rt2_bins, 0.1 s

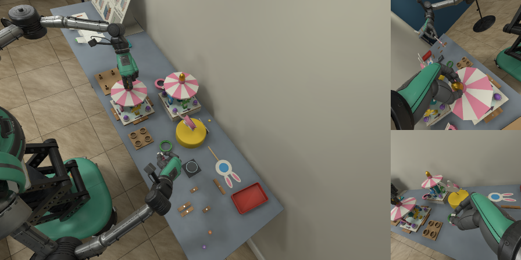R 519 -284 188, -2 80 -60, 100 2 -1, 0, tips 15 39 124, 16 55 125, 6 45 62, -10 42 56, -22 42 51. L 545 101 186, 0 0 -100, 15 99 0, 19, tips 15 -31 124, 24 -64 125, 6 -65 125, -10 -43 56, -22 -42 51. Base. Camera 374 -568 950, 36 36 -86, 84 -53 13

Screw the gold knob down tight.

0 128 128 128 128 128 128 255 128 128 128 128 128 128 128 128 128 128 128 128 128 128 128 128 128 128 128 128 111 245 128 128 128 128 128 128 128 128 128 128 128 128 128 128 128 128 128 128
